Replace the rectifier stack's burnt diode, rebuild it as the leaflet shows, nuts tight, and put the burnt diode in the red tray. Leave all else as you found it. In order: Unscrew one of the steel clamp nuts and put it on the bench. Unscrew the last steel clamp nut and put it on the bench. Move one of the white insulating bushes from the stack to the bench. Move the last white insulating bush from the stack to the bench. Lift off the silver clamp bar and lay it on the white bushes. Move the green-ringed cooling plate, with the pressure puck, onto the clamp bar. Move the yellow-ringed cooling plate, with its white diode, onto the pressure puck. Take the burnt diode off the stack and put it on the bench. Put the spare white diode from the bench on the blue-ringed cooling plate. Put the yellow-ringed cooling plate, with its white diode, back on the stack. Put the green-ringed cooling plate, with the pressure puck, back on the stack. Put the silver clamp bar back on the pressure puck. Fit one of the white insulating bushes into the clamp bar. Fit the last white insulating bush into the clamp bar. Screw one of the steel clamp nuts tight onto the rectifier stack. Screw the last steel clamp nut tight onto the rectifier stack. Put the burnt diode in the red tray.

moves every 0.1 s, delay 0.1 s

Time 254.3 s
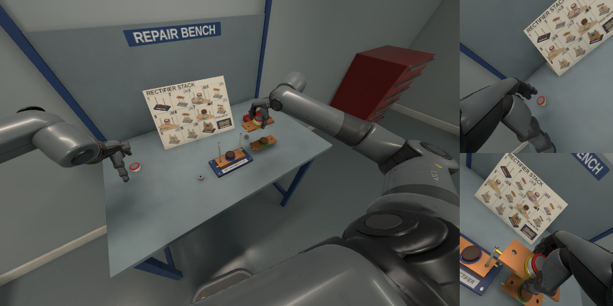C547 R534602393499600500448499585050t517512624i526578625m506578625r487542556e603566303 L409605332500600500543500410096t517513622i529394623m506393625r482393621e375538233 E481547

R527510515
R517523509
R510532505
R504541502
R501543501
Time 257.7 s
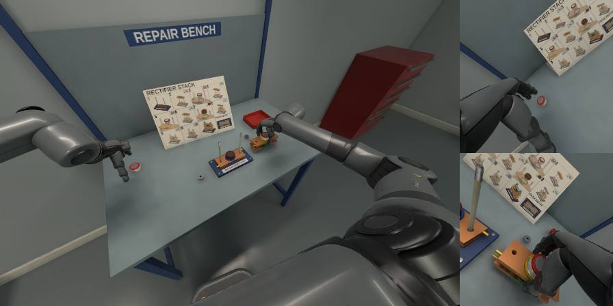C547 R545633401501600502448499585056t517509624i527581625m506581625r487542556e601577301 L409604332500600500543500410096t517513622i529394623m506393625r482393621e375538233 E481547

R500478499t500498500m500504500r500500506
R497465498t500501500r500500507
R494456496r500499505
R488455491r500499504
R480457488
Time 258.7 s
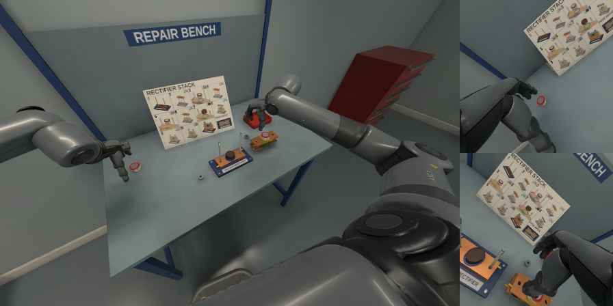C547 R526602389501600502448499585062t517508624i527586625m506586625r487540567e602568304 L409604332500600500543500410096t517513622i529394623m506393625r482393621e375538233 E481547

R455500472
R458502475499499501500
R464507478
R473515484e489509506
R482523489
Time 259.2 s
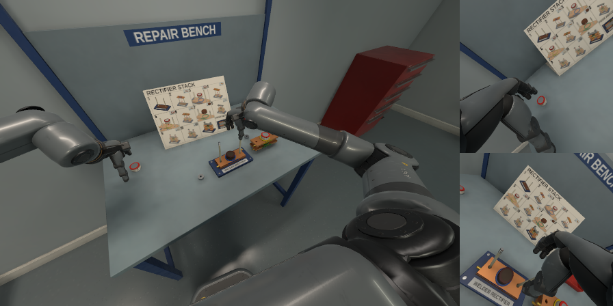C547 R503605375500600500447500585062t517508624i527586625m506586625r487540567e594574309 L409604332500600500543500410096t517513622i529394623m506393625r482393621e375538233 E481547

R490532494
R496541497
R499540500
R500532500
R500519500
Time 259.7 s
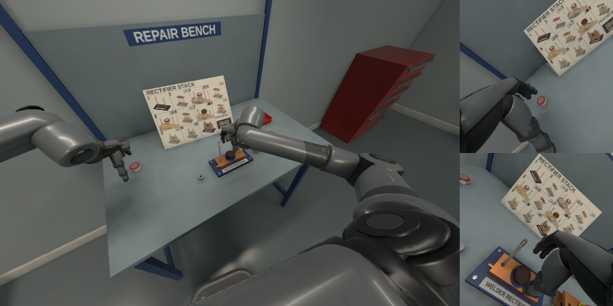C547 R500622373500600500447500585062t517508624i527586625m506586625r487540567e592581307 L409604332500600500543500410096t517513622i529394623m506393625r482393621e375538233 E481547

hold
hold
R501500500
hold
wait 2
R500510500t500503500i500497500m500496500
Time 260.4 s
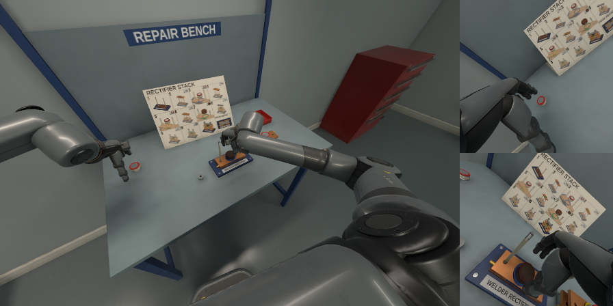C547 R500625373500600500447500585062t517508624i527586625m506586625r487540567e592583306 L409604332500600500543500410096t517513622i529394623m506393625r482393621e375538233 E481547

R501520500t500504500i500495500m500495500
R501524500499500500500t500504500m500495500
R500521501t500504500i500495500m500495500
R500513500t500504500i500495500m500494500
Ri500495500m500494500
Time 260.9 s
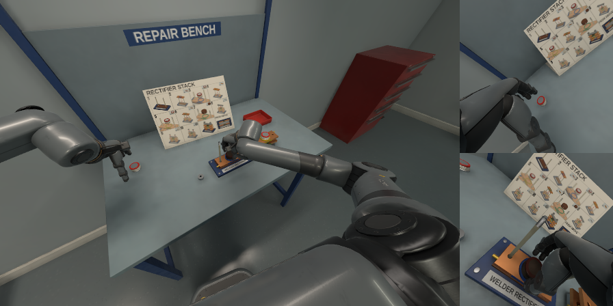C547 R501635373500600499447501585051t517512624i527579625m506579625r487540567e590586305 L409604332500600500543500410096t517513622i529394623m506393625r482393621e375538233 E481547

R500500500t500504500i500495500m500494500
Rt500504500i499495500m500494500
Rt500504500i499495500m500494500
Rt500500499i499494500m500500499
Rt500506499i500497499m500497498
Rt501519497i499493498m500491497r500500498
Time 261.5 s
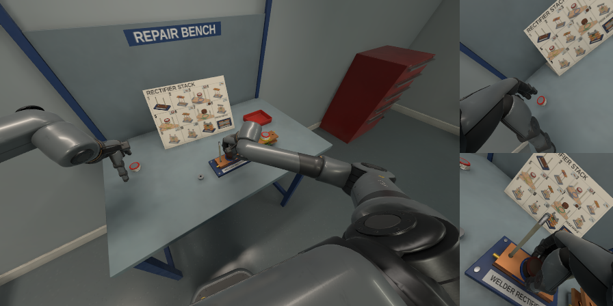C547 R501635373500600500447500585040t517516623i526572625m506572624r487540567e590587304 L409604332500600500543500410096t517513622i529394623m506393625r482393621e375538233 E481547

Rt502529494i499488497m500486496r500500497
Rt502523495i499490498m500489497r500500497
R500499500r500500497
R500496500i499489498r500500497
R500492500t503523495i499489497m500488496r500500497
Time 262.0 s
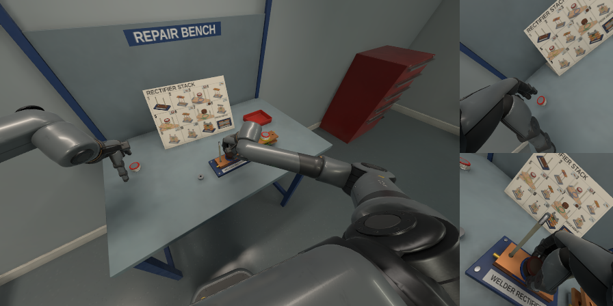C547 R501635373500600500447501585037t516518623i526572625m506571625r487540563e590587304 L409604332500600500543500410096t517513622i529394623m506393625r482393621e375538233 E481547

R500481500i499488497r500500497
R500470499t503524494r500500497
R500457499t503526494i499487497m500487496
R500448499t503529492i499486496m500486495r500501498e503477510
R500447500t503530491i499485496m500485494e502476511
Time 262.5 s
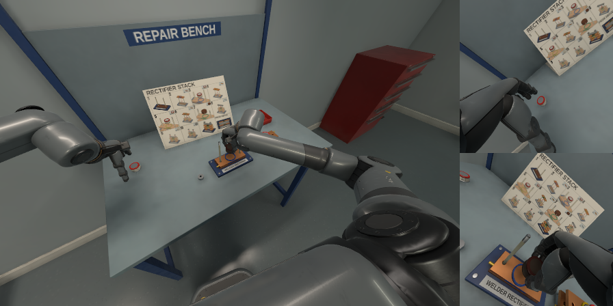C547 R501620373500600500447500585036t517518624i526571625m506571625r487541558e592583306 L409604332500600500543500410096t517513622i529394623m506393625r482393621e375538233 E481547

R499450500r500501499
R497462499r500501499
R494473498
R484486496
R473494495
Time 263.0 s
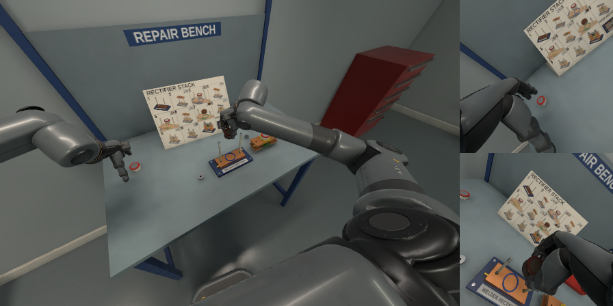C547 R499600373500600500447500585036t517519623i526571624m506571624r487542557e591574311 L409604332500600500543500410096t517513622i529394623m506393625r482393621e375538233 E481547

R460499493
R450499490
R446499489
R445499489
R445500489
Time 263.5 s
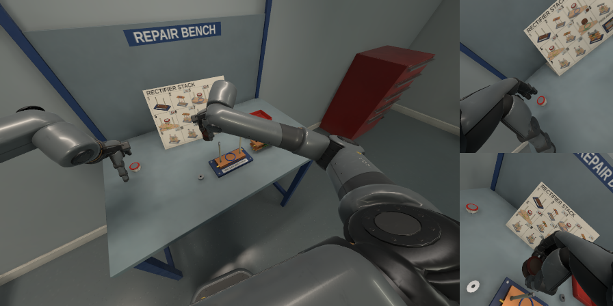C547 R475600368501600499447501585036t517519623i526571624m506571624r487542557e574577320 L409604332500600500543500410096t517513622i529394623m506393625r482393621e375538233 E481547

R447501489e455498510
R455505490e462498506
R465511492e471502502
R476523495e482508498
R486533497
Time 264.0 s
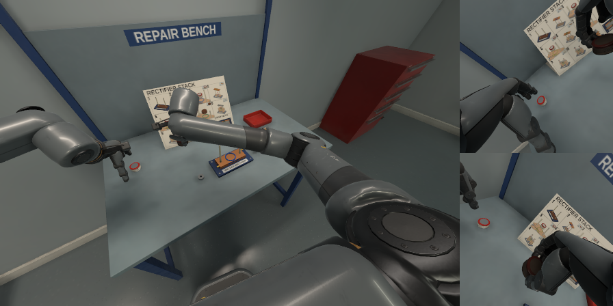C547 R451603363501600500447501585036t517519623i526571624m506571624r487542557e552577324 L409604332500600500543500410096t517513622i529394623m506393625r482393621e375538233 E481547

R494544499
R499551500
R501554500
R501553499e501517490
R501543499
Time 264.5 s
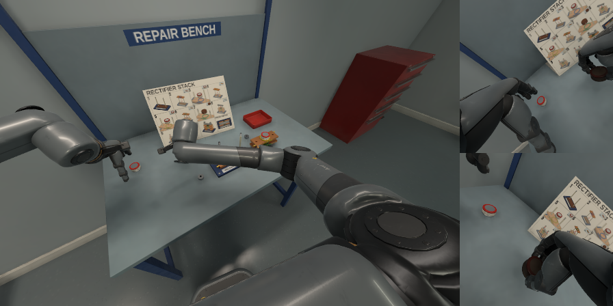C547 R448629363501600500447501585036t517519623i526571624m506571624r487542557e549586320 L409604332500600500543500410096t517513622i529394623m506393625r482393621e375538233 E481547

R501530500
R500516500
hold
hold
hold
R501500500
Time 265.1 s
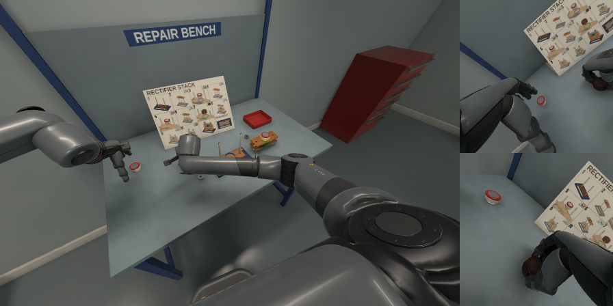C547 R448640363500600500447500585036t517519623i526571624m506571624r487542557e549591317 L409605332500600500543500410096t517513622i529394623m506393625r482393621e375538233 E481547

R501502500
R501504500
R501505500
R501504500
R501504500
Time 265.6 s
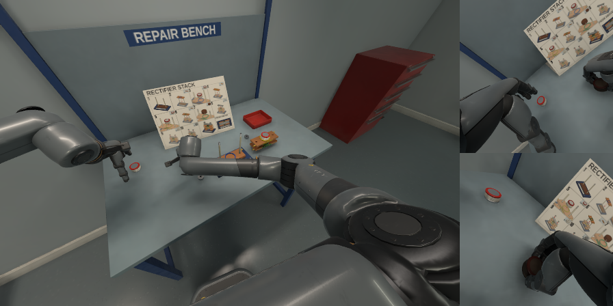C547 R449643363500600500447500585036t517519623i526571624m506571624r487542557e549591316 L409605332500600500543500410096t517513622i529394623m506393625r482393621e375538233 E481547

R500504499
R500505499
R500499500
hold
hold
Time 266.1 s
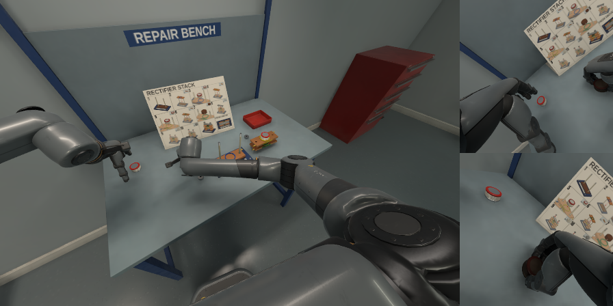C547 R449643363500600500447500585036t516519623i526571624m506570624r487542557e549592316 L409605332500600500543500410096t517513622i529394623m506393625r482393621e375538233 E481547

hold
hold
Rm500486496r500501500
hold
Lr500505501
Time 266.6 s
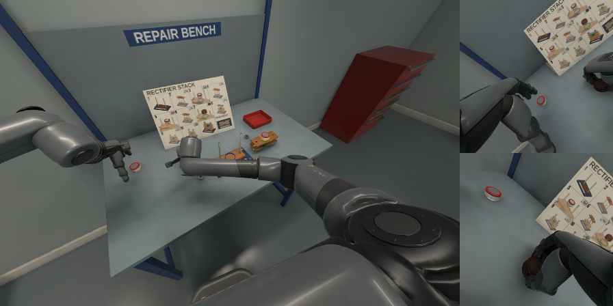C547 R449643363500600500447500585036t516519623i526571624m506571624r486543557e549592316 L409604332500600500543500410096t517513622i529394623m506393625r482393621e375538233 E481547

Lr502527499
Lr505559478
Lr504558453
Lr502533450
hold
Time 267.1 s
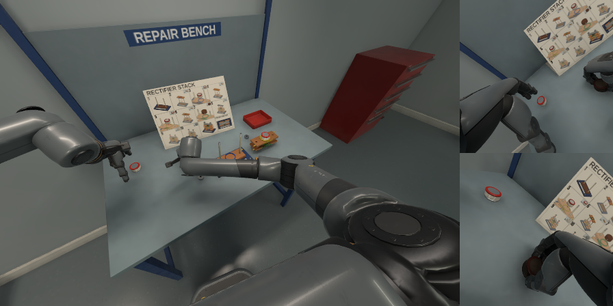C547 R449643363500600500447500585036t516519623i526571624m506571625r486543557e549592316 L409604332500600500543500410096t517513622i529394623m506393625r487458587e375538233 E481547

Lr500500490
Lr500500497
R500500499t502519496i499491498m500491497 Lt500496501i500504501m500504500
R500501499t500503500i500498500m500498500 Lt500490502i499509501m500510500
Rt500499500i500501500m500501500 Lt500490501i499511501m500512500
Rt500499500i500501500m500501500 Lt500488501i499512500m500512500
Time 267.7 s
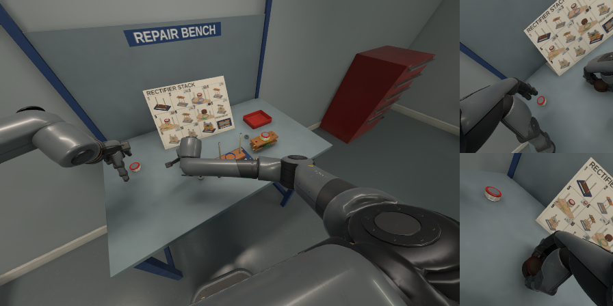C547 R449643363500600500447500585038t516517623i526572625m506571625r486543557e549592316 L409604332500600500543500410089t517506623i528402625m506400625r487460567e375538233 E481547

R501500500t500499500i500502500m500502500 Lt500488500i499511500m500512500
R501499500t500498500i500502500m500502500 Lt500489500i499510500m500511500
R500493500500501500500t500494500i501508500m500509500r500499503 Lt500491500i500504500m500504500r500500499
R500481500i501508500r500498506 Lt500499500m500501500
R502467500t501497500i500505500r500497507 Lt500496500i500502500m500503500
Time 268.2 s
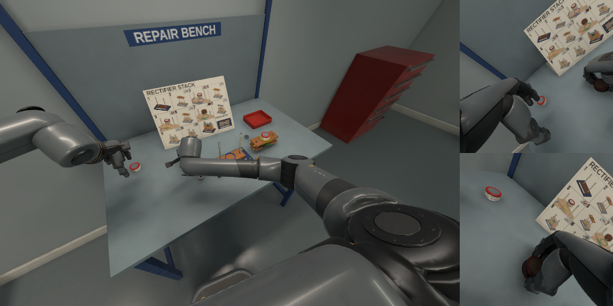C547 R449642363500600500447500585046t516514623i526576625m506576625r486543557e549592316 L409605332500600500543500410059t517491624i527415625m506415625r487460567e375538233 E481547

R505455501t501500500r500499506 Lt501480497i499511499m500511498r500500498
R510449502e510481511 Lt500500499i500501500m500501500r500500501
R517448505r500500502e515479511 Lt500505500i500498500m500498500r500500501
R525451508
R535458510499502500500
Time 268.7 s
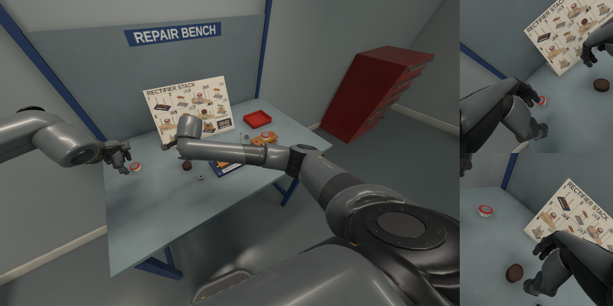C547 R453619364500600500448500585054t517512623i527581625m506582625r487541566e554584321 L409605332500600500543500410051t517486623i527418625m506418624r487460567e375538233 E481547

R543466513500504500500r500500501
R548476514500505499500
R551484516500506499500
R554491517499506500500e540491490
R554497517499505500500e540490487 L497500504
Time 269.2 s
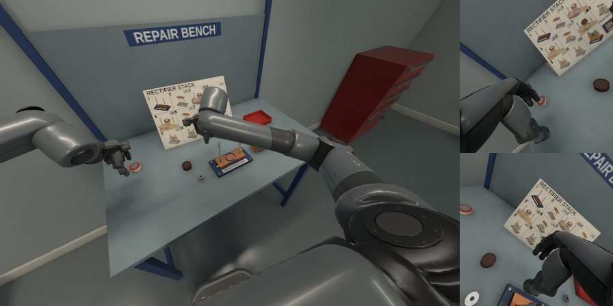C547 R476603371500600501454499589054t517512623i527581625m506582625r487540567e570578320 L409604332500600500543500410055t517489623i527417625m506417624r487460567e375538233 E481547

R554499516500504499500 L491499513500502500500
R554500516500504499500 L484500523500504500500
R554501517500505500500 L477500533500506500500
R553501517500505500500 L472500539500506500500
R553500517500505500500 L470500541501506500500
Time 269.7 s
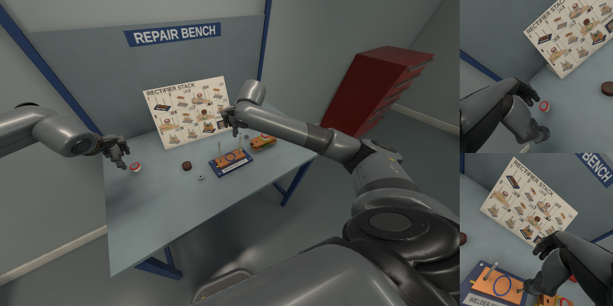C547 R505602380500600500462500593054t517512623i527581625m506582625r487540567e591574312 L403605341500600500538500407055t517489623i527417625m506417624r487460567e376540238 E481547

R554500517500505500500 L472503539501506500500
R554500516500504500500e524483482 L477508532501506500500
R554500516500504499500 L483515524501505501500
R555499516500505499500 L488524516
R554500516500505500500 L493533509
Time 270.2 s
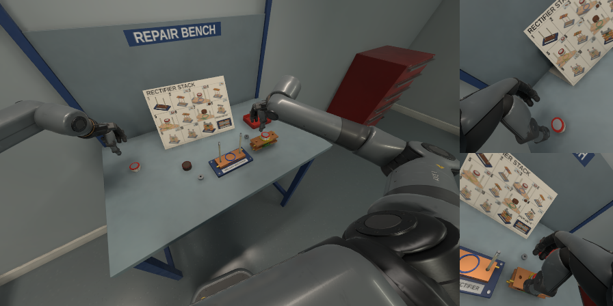C547 R537602390500600500471500596054t517512623i527581625m506582625r487540567e606564299 L389609360500600499527499404055t517489623i527417625m506417624r487460567e380549251 E481547

R554500517500505500500 L497542504
R553500517500504500500 L499544501
R551500516500504500500 L500536500
R546502513500504500500 L500523500
R537506510500504499500 L500511499
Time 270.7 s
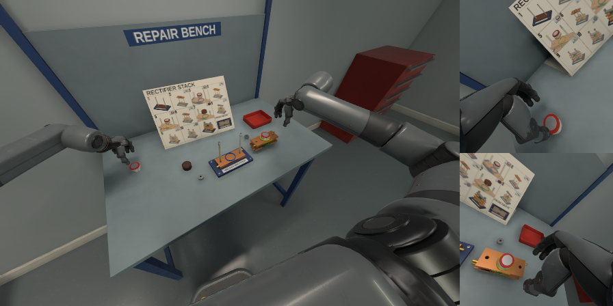C547 R563602398499600500478500597054t517512623i527581625m506582625r487540567e611560294 L388628362500600500527500404055t517489623i527417625m506417624r487460567e382556253 E481547

R525513507
R513519504500501500500
R505519502 L500500500
R502511501
hold
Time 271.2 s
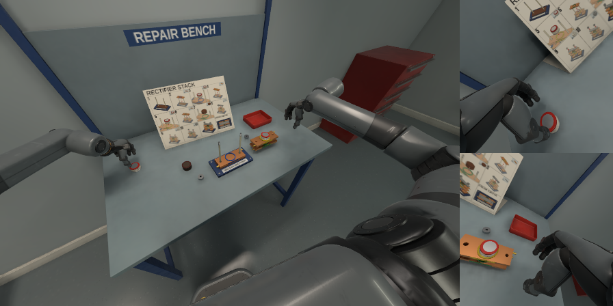C547 R575610402499600500481500598054t517512623i527581625m506582625r487540567e611562293 L388631362500600500527500404055t517489623i527417625m506417624r487460567e382557254 E481547

hold
L500508498500500499500t500497500i500502500m500501500
L500516497t500494500i500505500m500505500
L500521497
L500521499t500496500i500505500m500505500
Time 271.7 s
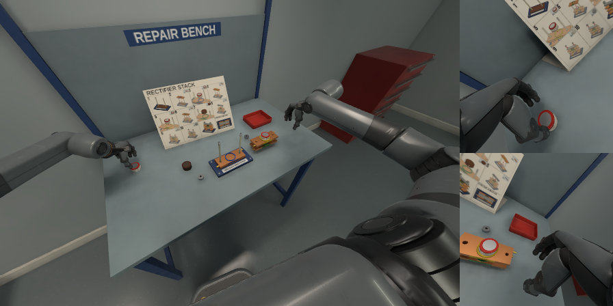C547 R575610402500600500481500598054t517512623i527581625m506582625r487540567e611562293 L388635361501600500527500404049t517485624i527420625m506420624r487460567e382560254 E481547

R500500500 L500521499t500496500i500505500m500505500
L500517499i500505500m500504500
L500510500t500501500i500505500m500504500
Li500505500m500504500
Lt500494500i500502500m500502500
